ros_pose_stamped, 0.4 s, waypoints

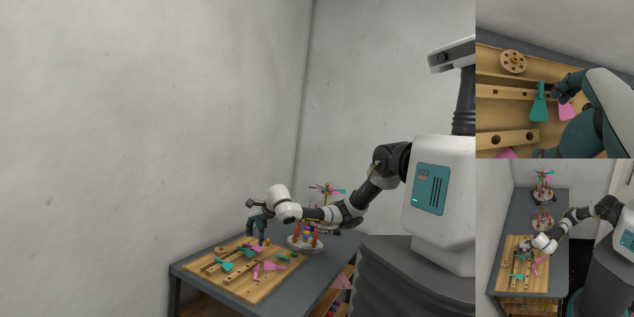R 326 -472 120, 0 -1 -100, 22 -97 1, 70, tips 15 4 124, 24 89 126, 7 89 125, -10 40 66, -21 39 60. Base. Camera 635 516 545, -21 -97 -12, -98 20 9
pose: {position: {x: 0.3257, y: -0.4715, z: 0.1200}, orientation: {x: 0.994, y: 0.113, z: 0.001, w: 0.005}}
gripper: {position: 0.0698}
thumb: {thumb_x: 0.0151, thumb_y: 0.0043, thumb_z: 0.1243}
index: {index_x: 0.0237, index_y: 0.0891, index_z: 0.1255}
middle: {middle_x: 0.0067, middle_y: 0.0890, middle_z: 0.1251}
ring: {ring_x: -0.0098, ring_y: 0.0402, ring_z: 0.0659}
little: {little_x: -0.0215, little_y: 0.0387, little_z: 0.0598}
base: {forward: 0.0000, left: 0.0000, turn_left: 0.000}

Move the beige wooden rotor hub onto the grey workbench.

pose: {position: {x: 0.3716, y: -0.4646, z: 0.1243}, orientation: {x: 0.943, y: 0.333, z: 0.004, w: 0.002}}
gripper: {position: 0.0695}
thumb: {thumb_x: 0.0152, thumb_y: 0.0044, thumb_z: 0.1243}
index: {index_x: 0.0237, index_y: 0.0894, index_z: 0.1255}
middle: {middle_x: 0.0066, middle_y: 0.0892, middle_z: 0.1251}
ring: {ring_x: -0.0098, ring_y: 0.0401, ring_z: 0.0654}
little: {little_x: -0.0213, little_y: 0.0386, little_z: 0.0598}
base: {forward: 0.0001, left: -0.0001, turn_left: 0.001}
